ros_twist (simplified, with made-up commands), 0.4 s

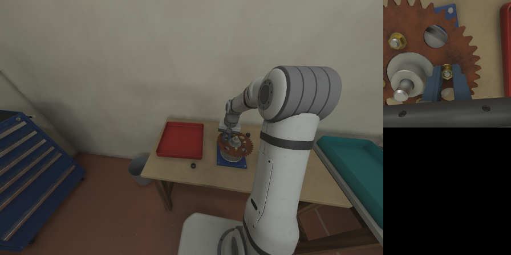R 546 55 146, 0 0 -100, 8 100 0, 14. Base. Head 10 42. Camera 6 165 703, 73 13 -67, 18 -98 0

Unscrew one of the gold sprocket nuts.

twist: {linear: {x: 0.002, y: -0.001, z: 0.000}, angular: {x: 0.00, y: 0.00, z: -0.42}}
gripper: {position: 0.029}
cmd_vel: {linear: {x: 0.000, y: 0.000}, angular: {z: 0.000}}
head: {pan: 0.00, tilt: 0.00}
